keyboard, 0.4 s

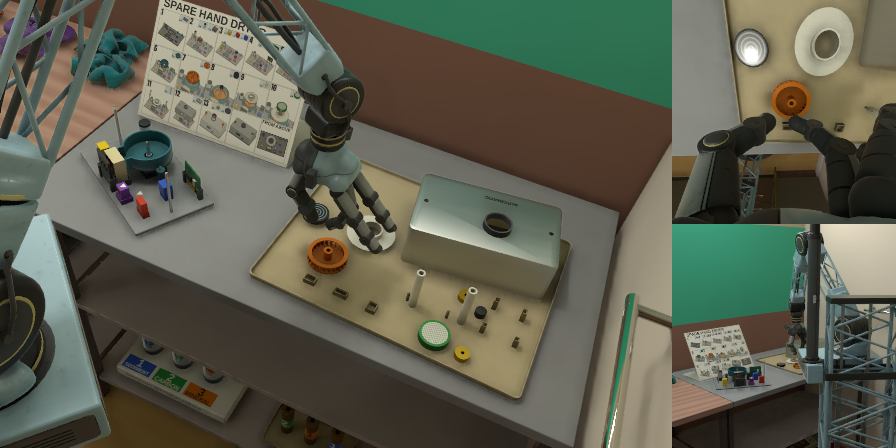R 54 863 848, 3 100 -4, 90 -5 -44, 16, tips 0 -23 175, 30 122 159, 0 16 176, -30 119 162. Base. Camera 1823, 7 72 69, 100 -9 0

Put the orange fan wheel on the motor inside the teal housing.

> d12 f31 s6 i1 e1 z5 thumb 0 -8 4 index 0 2 -3 middle 0 16 6 ring 0 2 -1
